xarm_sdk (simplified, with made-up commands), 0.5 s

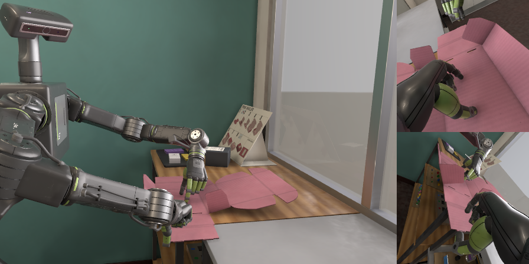R 412 -278 25, 15 33 -93, 37 85 36, 28, tips 17 17 106, 16 76 108, 7 43 74, -10 40 66, -22 39 59. L 492 8 17, -30 0 -95, -2 100 1, 46, tips 17 -5 125, 16 -88 125, 6 -44 73, -10 -41 65, -21 -40 58. Base. Camera 303 -1099 444, 20 96 -17, 98 -20 2
right.set_servo_cartesian([411.6, -277.6, 25.1, 158.6, 0.6, 156.4])
right.set_gripper_position(245)
right.move_thumb(16.5, 17.3, 106.4)
right.move_index(16.1, 76.5, 107.8)
right.move_middle(6.6, 43.4, 73.7)
right.move_ring(-10.0, 40.1, 65.9)
right.move_little(-21.6, 38.8, 59.3)
left.set_servo_cartesian([492.2, 7.8, 17.0, 179.5, -17.3, -178.5])
left.set_gripper_position(404)
left.move_thumb(16.6, -5.5, 124.9)
left.move_index(16.0, -88.3, 125.3)
left.move_middle(6.3, -43.8, 72.9)
left.move_ring(-9.8, -40.9, 64.6)
left.move_little(-20.9, -39.6, 58.4)
base.move(0.0, 0.0, 0.0)

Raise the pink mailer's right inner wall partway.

right.set_servo_cartesian([415.1, -249.4, -4.6, 158.5, 0.4, 156.5])
right.set_gripper_position(244)
right.move_thumb(16.5, 17.0, 106.2)
right.move_index(16.2, 76.4, 107.8)
right.move_ring(-10.0, 40.2, 65.6)
right.move_little(-21.2, 39.4, 58.8)
left.set_servo_cartesian([491.4, 11.0, 6.2, 178.9, -17.5, -178.1])
left.set_gripper_position(429)
left.move_thumb(14.5, -2.8, 124.7)
left.move_index(14.7, -89.6, 125.3)
left.move_middle(6.3, -43.9, 72.2)
left.move_little(-20.5, -39.6, 58.6)
base.move(0.0, 0.1, 0.0)
